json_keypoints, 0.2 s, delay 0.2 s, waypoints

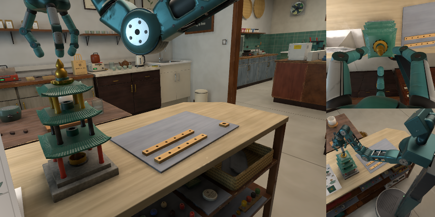R 615 70 362, 0 0 -100, -88 -47 0, 65, tips 0 -42 152, 35 20 152, -35 20 152. Base. Camera 164 429 360, 40 -87 -30, -91 -40 -4
{"arm": {"points": [614.7, 70.5, 481.6, 652.6, 90.5, 361.7, 577.5, 50.0, 361.6], "thumb": [0.0, -41.6, 152.3], "index": [35.3, 20.4, 152.5], "middle": [-35.1, 20.3, 152.4]}, "base": [0.0, 0.0, 0.000]}

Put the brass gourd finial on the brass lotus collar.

{"arm": {"points": [613.7, 39.4, 494.5, 653.7, 60.1, 374.6, 574.3, 18.3, 374.5], "thumb": [0.0, -43.2, 152.2], "index": [37.4, 22.1, 152.4], "middle": [-37.1, 21.9, 152.3]}, "base": [-0.2, 0.0, 0.000]}
